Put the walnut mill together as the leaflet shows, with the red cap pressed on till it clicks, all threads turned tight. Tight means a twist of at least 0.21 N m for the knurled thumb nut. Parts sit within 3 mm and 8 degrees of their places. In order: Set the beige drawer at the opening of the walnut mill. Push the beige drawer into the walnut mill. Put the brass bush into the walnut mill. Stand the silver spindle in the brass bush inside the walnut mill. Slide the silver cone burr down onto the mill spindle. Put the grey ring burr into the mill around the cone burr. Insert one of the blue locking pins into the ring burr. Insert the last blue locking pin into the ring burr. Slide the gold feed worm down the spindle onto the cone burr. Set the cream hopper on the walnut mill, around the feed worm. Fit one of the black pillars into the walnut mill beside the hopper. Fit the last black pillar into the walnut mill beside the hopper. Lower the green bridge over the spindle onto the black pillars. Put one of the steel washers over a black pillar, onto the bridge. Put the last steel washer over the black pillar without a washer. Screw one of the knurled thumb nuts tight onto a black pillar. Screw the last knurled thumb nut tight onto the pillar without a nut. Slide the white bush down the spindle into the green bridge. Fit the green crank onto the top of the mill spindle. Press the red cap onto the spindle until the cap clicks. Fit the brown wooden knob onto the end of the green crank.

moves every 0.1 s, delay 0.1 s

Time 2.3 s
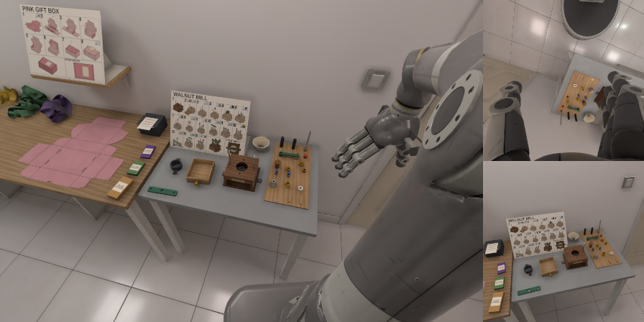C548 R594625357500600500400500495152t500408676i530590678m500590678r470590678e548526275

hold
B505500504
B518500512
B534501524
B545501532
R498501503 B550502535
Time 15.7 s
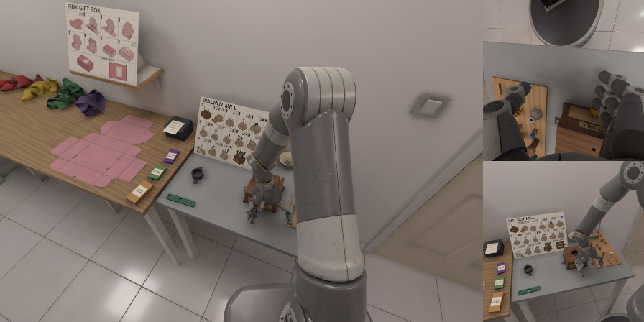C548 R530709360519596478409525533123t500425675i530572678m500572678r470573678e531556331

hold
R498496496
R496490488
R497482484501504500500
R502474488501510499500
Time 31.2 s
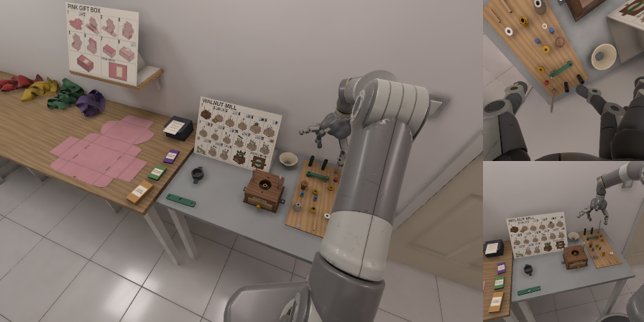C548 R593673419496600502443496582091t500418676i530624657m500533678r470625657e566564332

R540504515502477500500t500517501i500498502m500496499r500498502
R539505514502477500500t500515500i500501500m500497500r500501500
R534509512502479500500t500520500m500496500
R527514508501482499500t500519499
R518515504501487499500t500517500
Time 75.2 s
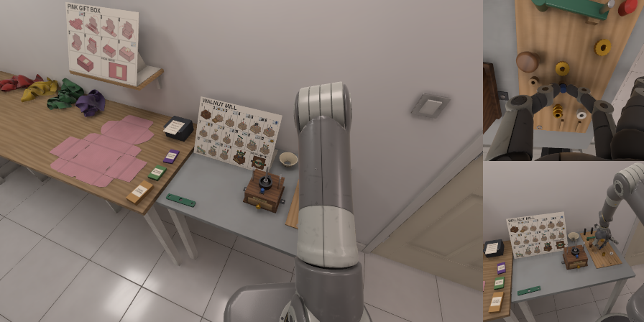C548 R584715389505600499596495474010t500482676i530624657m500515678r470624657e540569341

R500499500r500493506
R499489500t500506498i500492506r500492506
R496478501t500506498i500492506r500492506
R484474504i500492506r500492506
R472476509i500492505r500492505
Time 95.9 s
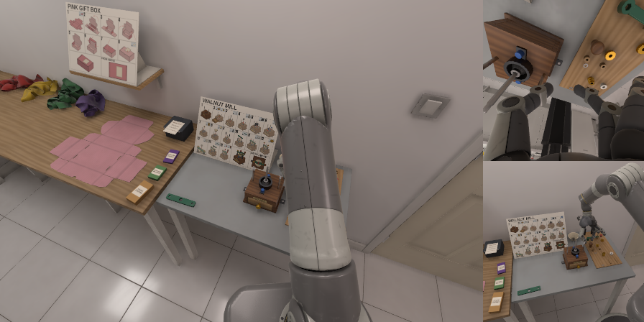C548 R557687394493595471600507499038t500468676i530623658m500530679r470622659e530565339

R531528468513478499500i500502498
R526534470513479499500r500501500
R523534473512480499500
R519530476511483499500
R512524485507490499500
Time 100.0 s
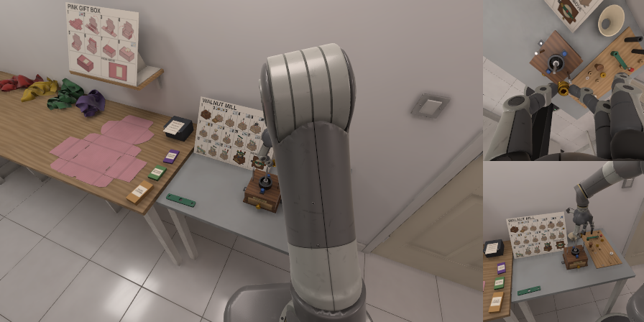C548 R531661394504600501595496530018t500478676i530601675m500520678r470599675e519540310

R489505506500501500500
R496510502
R499510500500501501500
R500507500
R500503500
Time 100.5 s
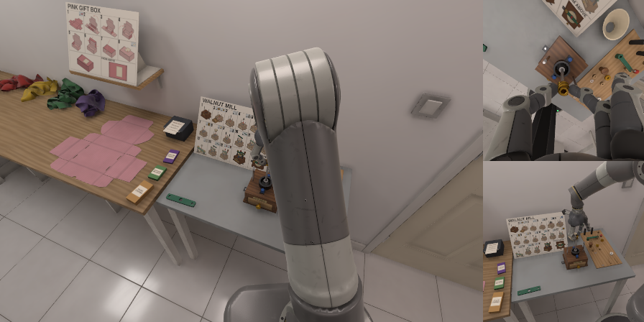C548 R527664396504600501596496527018t500478676i530601675m500520678r470599675e516542312

hold
hold
hold
R500504500501500500500
R500508499502501499500
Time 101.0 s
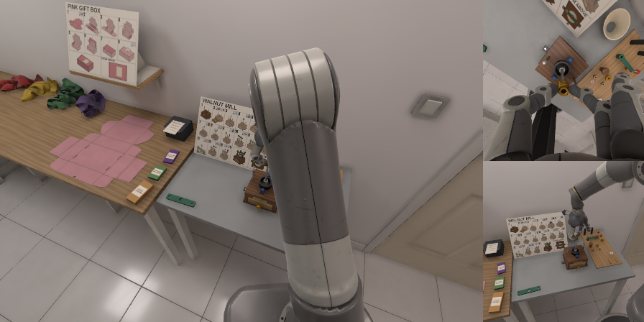C548 R527665396503600501596496527018t500478676i530601675m500520678r470599675e516543312

R499511499
R500511500501500500500
R501513500
R500516500
R500522500
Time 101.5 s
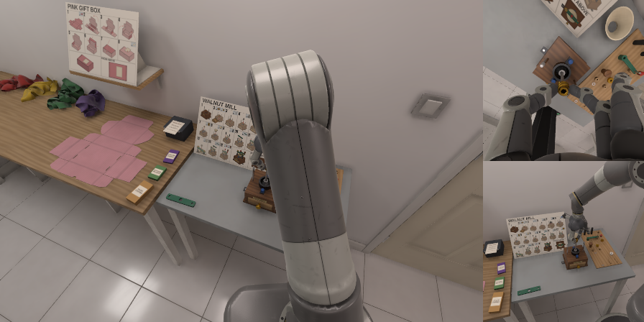C548 R527672396504600503596496527018t500478676i530601675m500520678r470599675e515544314

R500527500
R500529500
R500528500
R500522500
R500515500
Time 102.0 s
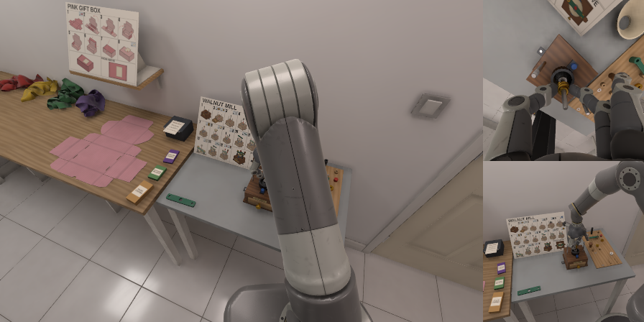C548 R527687396504600503596495527018t500478676i530601675m500520678r470599675e514550321

R500507499
hold
hold
hold
hold
R501500500t500506498i500504497m500491497
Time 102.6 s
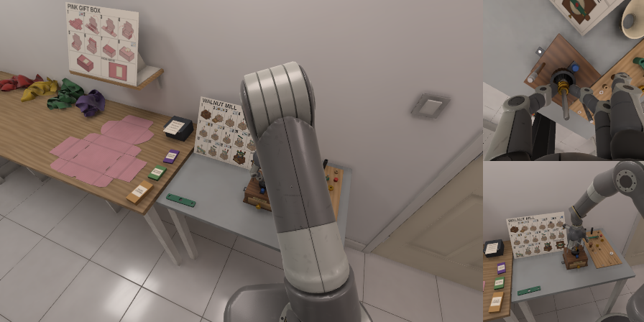C548 R527689396504600503596495527018t500478676i530601675m500520678r470599675e513552323

Rt500501500i500501500m500498500
R500500500t500499500m500501500
R500498500t500497500m500502500
R500492500t500496500m500503500
R500486501500498500500t500494500i500504497m500506500r500505497
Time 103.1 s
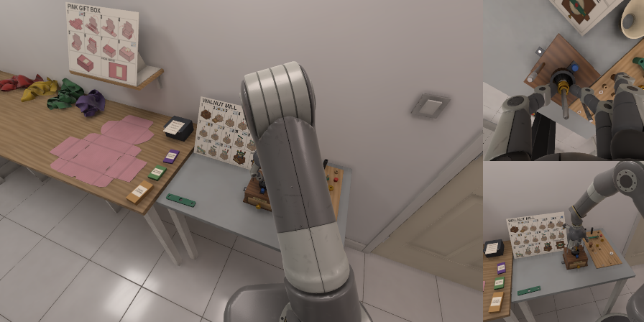C548 R527689396504600503596495527023t500476676i530601675m500522678r470599675e513552323

R499480507500490500500t500486500i500513491m500514500r500514491
R499475513500480500500t500479500i500517488m500520500r500519487
R499472519499471500500t500474500i500517488m500525500r500518487
R499471522499466500500t500472499i500512491m500527499r500512490
R499471523499464500500t500479499i500507494m500520499r500507494
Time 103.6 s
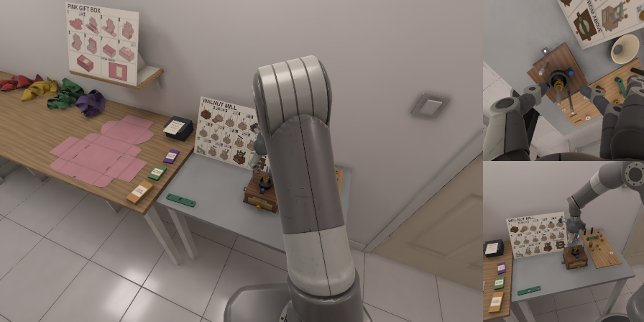C548 R526676403503600504581496558069t500453676i530619662m500546679r470619662e517548320

R501472523500464500500r500504497
R506475523500464500500t500494500i500502498r500503498
R512479522499464500500i500504496m500502500
R517483521499464500500
R521486520500465500500
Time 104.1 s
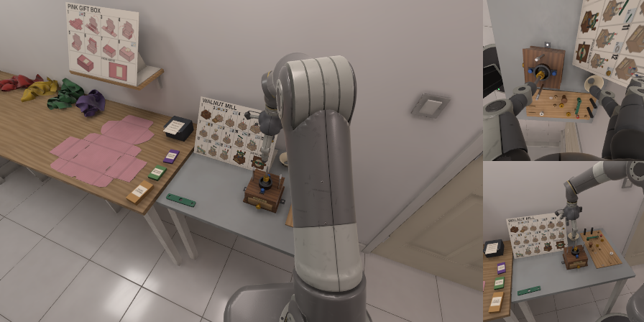C548 R529662415500600504525496597102t500436676i530621660m500561678r470625657e527549323

R526489519500465500500i500503497
R529493519500464500500
R530497518500464500500
R529501517500464500500i500503497
R525506516500464500500
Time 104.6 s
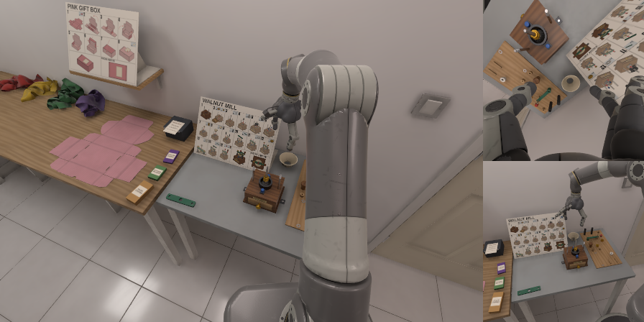C548 R544658425498600502457497590102t500436676i530620661m500562678r470625657e539554330

R521512515500464500500
R518518514500464499500i500503497
R515523513501464499500
R510529512501464500500i500503497
R507533512501464500500i500506495
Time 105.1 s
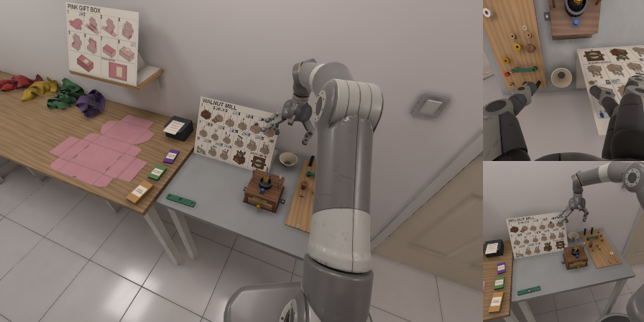C548 R555667433497600501409497542102t500436676i530618662m500562678r470625657e549566338

R506535511501464500500
R505536511501464499500i500505496
R505537510501464499500i500503497
R505537510501465500500
R505536511501465500500
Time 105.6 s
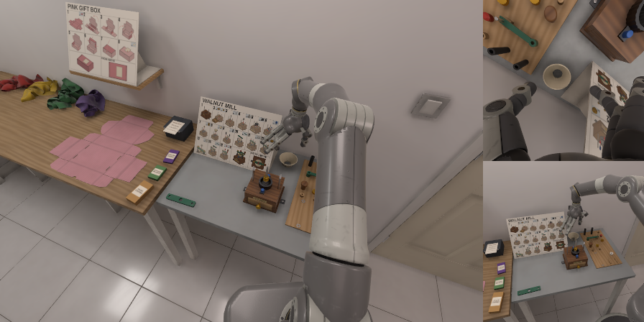C548 R558687439498600499404497474102t500436676i530623658m500562678r470625657e555582346

R505536511501464499500
R505533510501467499500
R504529508501472500500
R503523505501482500500
R501518502500491500500
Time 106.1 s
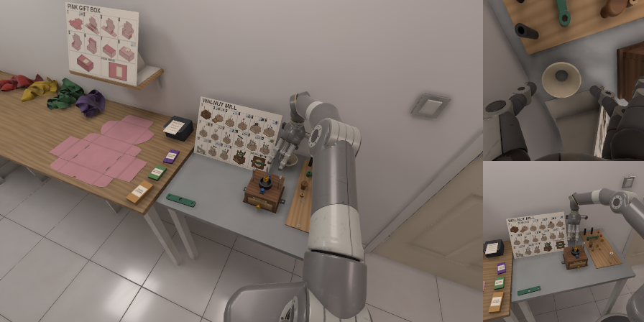C548 R560705444499600498435498424102t500436676i530624657m500562678r470625657e558600352

R500509501
hold
hold
hold
R500506500
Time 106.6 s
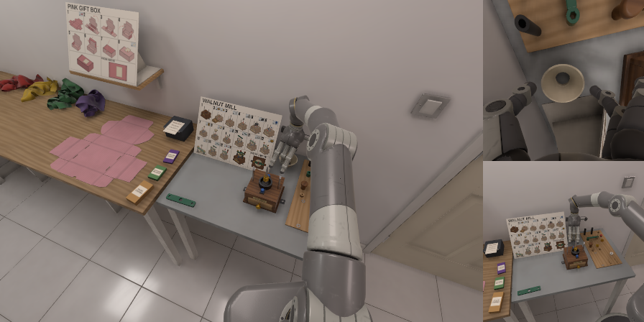C548 R561708444499600498439498421102t500436676i530624657m500562678r470625657e557605353

R500511500501500500500
R499511499
R500507499
R500504500
hold
